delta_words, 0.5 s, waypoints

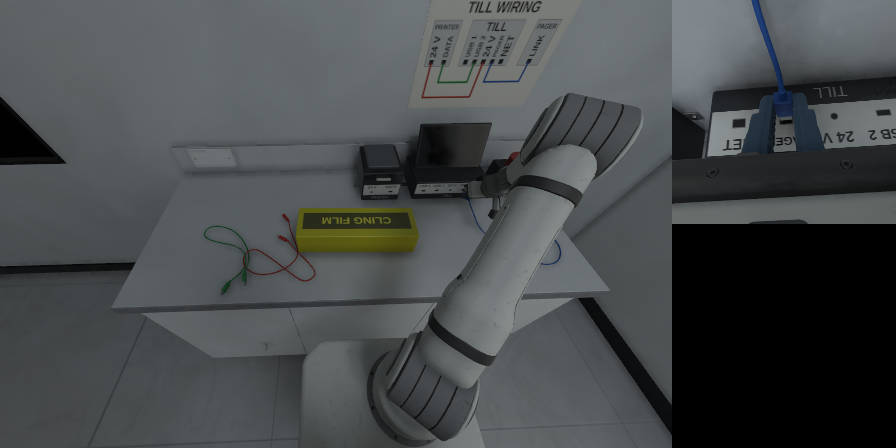R 475 622 651, -2 82 57, -100 0 -4, 15. Base. Head -1 50. Camera 1467, 0 77 64, 100 0 0

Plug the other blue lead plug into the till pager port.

R away 13 tipnear 1 close 7 B500500500
